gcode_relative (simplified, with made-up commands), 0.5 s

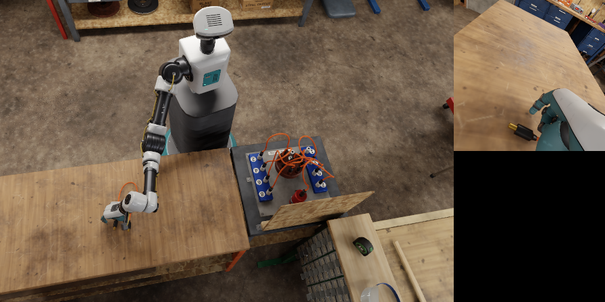R 502 -645 865, 16 -10 -98, -53 -85 0, 47, tips 15 4 123, 15 90 124, 6 44 74, -10 40 66, -21 39 59. Base. Camera 1003 -498 2387, -37 27 -89, 43 90 10

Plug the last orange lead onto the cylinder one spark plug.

G91 G1 X-0.1 Y-0.3 Z-6.8 A0.1 B0.0 C0.5 S39.9
M100 (thumb) 0.1 3.6 -7.0
M100 (index) -0.5 -6.6 -10.0
